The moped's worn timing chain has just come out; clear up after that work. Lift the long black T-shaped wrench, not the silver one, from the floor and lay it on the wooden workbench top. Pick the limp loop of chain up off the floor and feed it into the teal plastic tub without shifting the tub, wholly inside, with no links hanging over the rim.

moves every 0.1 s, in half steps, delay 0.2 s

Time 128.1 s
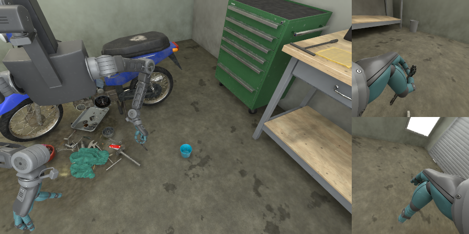C545 R380669298509599504456507411096t515488623i521606624m504606625r487607622e297619339 L430759435474577442407496537000t519465606i519445608m507455563r490457556e444653525

hold
hold
L500500500
hold
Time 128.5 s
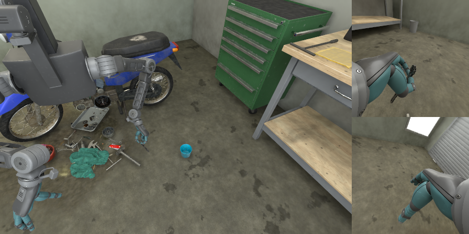C545 R380670298509600504456507411096t515488623i521606624m504606625r487607622e297619339 L431758434474577441407496537000t519465606i519445608m507455563r490457556e444653525

hold
B500502499
B499508497
B498519494
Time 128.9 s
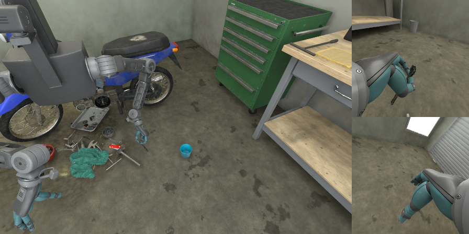C545 R380670298509600504456507411096t515488623i521606624m504606625r487607622e297619339 L431758434474577441407496537000t519465606i519445608m507455563r490457556e444653525

B498531491
B497541487
B495550484
B494558482
